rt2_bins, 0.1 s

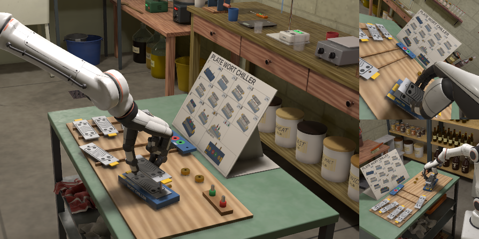R 528 -347 95, -1 1 -100, 100 -10 -1, 45, tips 22 33 176, 33 99 178, 9 99 177, -14 61 80, -31 59 72. Base. Camera -363 -1322 806, 66 63 -40, 70 -72 3

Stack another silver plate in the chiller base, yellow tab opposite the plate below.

0 128 128 127 128 128 128 199 128 128 128 128 128 128 128 128 128 128 128 128 128 128 128 128 128 128
